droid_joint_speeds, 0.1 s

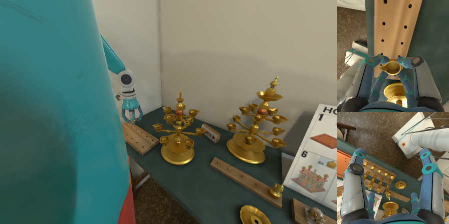R joints 64 47 -69 137 75 -94 6, 276 -150 251, 0 0 -100, -8 100 0, 126, tips 0 -73 123, 72 0 123, 0 72 123, -72 0 123. L joints 31 103 -88 106 91 -31 -98, 210 593 107, 0 0 -100, 30 95 0, 27, tips 0 19 123, 20 0 123, 0 -21 122, -20 0 123. Torso joints 556. Base. Head 60 28. Camera 122 79 418, 44 76 -47, 87 -50 0

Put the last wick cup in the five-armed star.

[0.00, 0.00, 0.00, -0.01, 0.00, 0.00, -0.01, 0.00, 0.000, 0.000, 0.000, 0.000, 0.000, 0.000, 0.000, 0.000, 0.000, 0.000, 0.000, 0.000, 0.26, 0.34, 0.30, 0.85, -0.40, -0.54, 1.52, 0.90, 0.000, 0.000, 0.000, 0.000, 0.000, 0.000, 0.000, 0.000, 0.000, 0.000, 0.000, 0.000, 0.000, 0.000, 0.000, 0.00, 0.00, 0.00]
